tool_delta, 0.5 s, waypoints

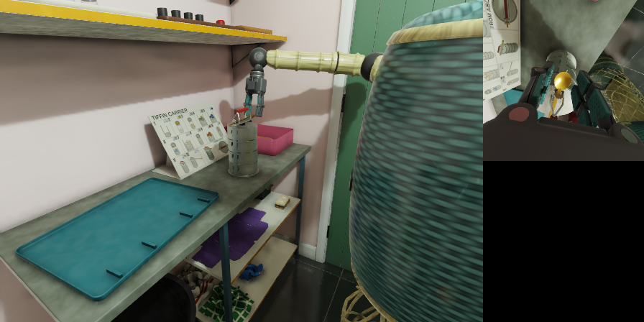R 48 220 1144, -12 97 -20, 87 0 -50, 42. Base. Camera 471, -1 37 93, 100 3 0

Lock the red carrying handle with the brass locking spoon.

R500500500 B500500500
